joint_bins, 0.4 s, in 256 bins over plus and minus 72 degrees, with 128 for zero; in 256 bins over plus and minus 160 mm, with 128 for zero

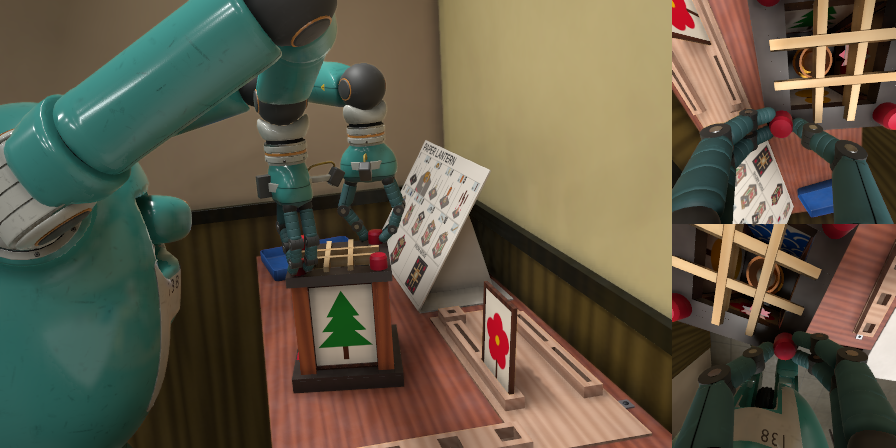R joints 128 50 -100 123 113 -65 172, 329 -48 206, -1 0 -100, 14 -99 0, 18, tips 0 -19 146, 12 17 147, -12 16 147. L joints 107 41 -80 90 -79 87 -132, 475 33 205, 0 0 -100, -92 40 0, 17, tips 0 17 146, 12 -17 147, -12 -18 147. Torso joints 470. Base. Camera 193 -922 506, 22 94 -27, 97 -25 -9

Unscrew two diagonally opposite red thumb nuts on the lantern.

126 128 131 128 126 126 111 0 128 136 124 128 122 125 128 122 125 129 128 127 128 129 128 146 0 128 118 123 128 135 125 128 135 125 128 128 128 128
